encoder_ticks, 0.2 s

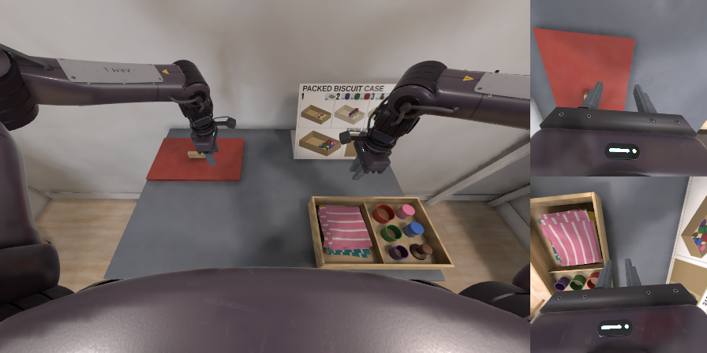R joints 125 55 -131 111 -73 14 51, 451 -288 162, 0 0 -100, 100 0 0, 22. L joints 112 28 -127 86 -64 21 56, 550 187 126, 0 0 -100, -100 0 0, 56. Torso joints 725. Base. Head 0 56. Camera 128 -1 624, 55 0 -83, 0 -100 0
3473,2675,558,3309,1219,2208,2626,22,3317,2368,599,3023,1316,2284,2686,56,725,0,0,2048,2048,2686

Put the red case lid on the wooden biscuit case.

3475,2678,558,3312,1218,2207,2625,22,3318,2369,600,3026,1316,2283,2688,56,725,34,44,2048,2048,2686
